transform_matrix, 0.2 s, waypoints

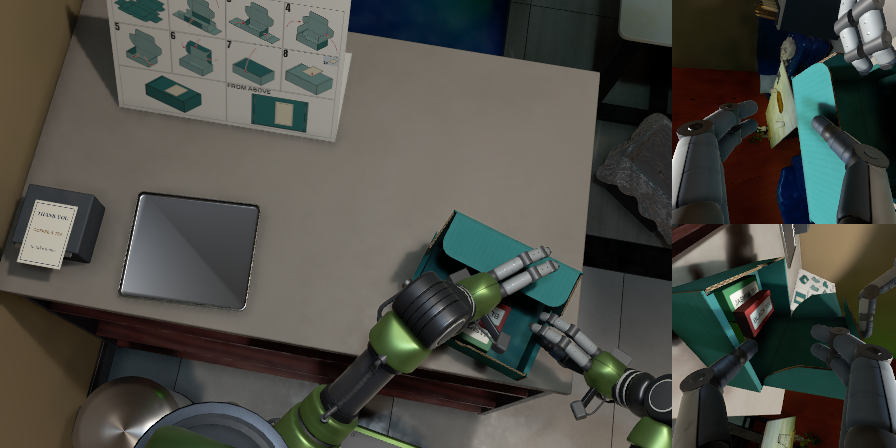R 435 -114 123, 34 90 -28, 9 26 96, 58, tips 0 -38 145, 12 38 146, -12 38 147. L 484 -47 263, 68 -65 -33, -24 23 -94, 60, tips 0 40 146, 12 -37 147, -12 -37 147. Base. Camera 134 137 1365, 28 9 -96, 33 -94 0
right matrix: -0.936 0.093 0.339 0.435 0.352 0.264 0.898 -0.114 -0.006 0.960 -0.280 0.123; gripper: 0.058; thumb: 0.000 -0.038 0.145; index: 0.012 0.038 0.146; middle: -0.012 0.038 0.147
left matrix: -0.691 -0.239 0.683 0.484 -0.723 0.227 -0.652 -0.047 0.001 -0.944 -0.329 0.263; gripper: 0.060; thumb: 0.000 0.040 0.146; index: 0.012 -0.037 0.147; middle: -0.012 -0.037 0.147
base: 0.000 0.000 0.000

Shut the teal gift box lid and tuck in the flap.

right matrix: -0.936 0.096 0.338 0.435 0.352 0.261 0.899 -0.113 -0.001 0.961 -0.278 0.120; gripper: 0.069; thumb: 0.000 -0.049 0.145
left matrix: -0.690 -0.238 0.683 0.484 -0.723 0.228 -0.652 -0.047 0.000 -0.944 -0.330 0.262; gripper: 0.062; thumb: 0.000 0.041 0.146
